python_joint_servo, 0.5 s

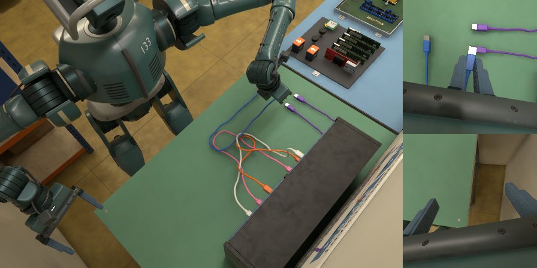R joints 142 99 -123 134 -89 77 -167, 372 -328 1032, 47 22 -85, 44 -90 0, 110. L joints 101 68 -106 128 74 -107 146, 355 363 944, 1 47 -88, 100 -2 0, 13. Torso joints 369. Base. Camera 737 -155 1807, -43 23 -87, 60 79 -9
right.servo_j([2.471, 1.720, -2.146, 2.338, -1.554, 1.348, -2.921])
right.gripper.move(0.110)
left.servo_j([1.764, 1.187, -1.855, 2.227, 1.299, -1.863, 2.555])
left.gripper.move(0.013)
torso.move(0.369)
base.move(0.000, 0.000, 0.000)

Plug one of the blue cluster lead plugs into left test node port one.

right.servo_j([2.475, 1.717, -2.141, 2.336, -1.547, 1.353, -2.920])
left.servo_j([1.829, 1.155, -1.881, 2.256, 1.223, -1.770, 2.241])
left.gripper.move(0.000)
torso.move(0.367)
